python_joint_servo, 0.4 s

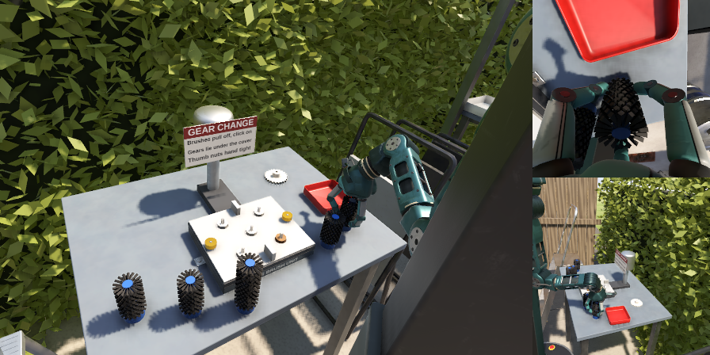R joints -19 -1 108 37 -92 113, 352 161 43, 1 -1 -100, 3 -100 1, 42, tips 0 -29 151, 24 14 152, -26 15 151. Torso joints 762. Base. Camera -390 206 624, 79 22 -57, 33 -94 10
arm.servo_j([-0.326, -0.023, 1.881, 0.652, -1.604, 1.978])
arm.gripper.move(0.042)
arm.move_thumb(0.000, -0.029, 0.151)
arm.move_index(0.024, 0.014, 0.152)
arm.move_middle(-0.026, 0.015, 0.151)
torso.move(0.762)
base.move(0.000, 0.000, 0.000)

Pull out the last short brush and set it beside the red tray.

arm.servo_j([-0.330, -0.024, 1.883, 0.650, -1.602, 1.982])
arm.gripper.move(0.047)
arm.move_thumb(0.000, -0.032, 0.152)
arm.move_index(0.027, 0.015, 0.152)
arm.move_middle(-0.028, 0.016, 0.152)
